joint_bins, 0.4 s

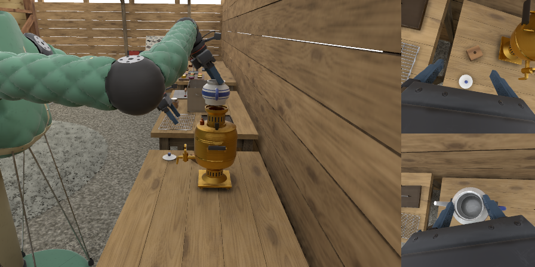R joints 89 30 -78 108 60 -89 -113, 824 11 448, 56 8 -82, 14 -99 0, 67. L joints 39 61 -49 131 -139 78 52, 680 283 212, 57 -7 -82, -13 -99 0, 108. Torso joints 673. Base. Camera 627 -1046 628, 12 93 -35, 99 -13 1

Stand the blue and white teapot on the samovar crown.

127 126 126 126 125 128 129 133 128 128 128 128 128 128 128 251 128 128 128 128
